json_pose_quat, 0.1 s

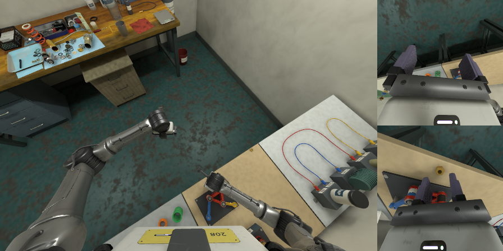R 180 -135 60, -1 0 -100, 86 -51 0, 39. L 433 121 266, 0 0 -100, 0 -100 0, 94. Base. Camera 216 -1 928, 37 0 -93, -1 -100 0
{"right": {"position": [0.180, -0.135, 0.060], "rotation": [0.001, -0.869, -0.494, 0.003], "gripper": 0.039}, "left": {"position": [0.433, 0.121, 0.266], "rotation": [0.000, -1.000, 0.000, -0.001], "gripper": 0.094}, "base": [0.000, 0.000, 0.000]}

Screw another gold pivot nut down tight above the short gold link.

{"right": {"position": [0.181, -0.134, 0.056], "rotation": [0.004, -0.860, -0.511, 0.001]}, "left": {"position": [0.432, 0.121, 0.266]}}
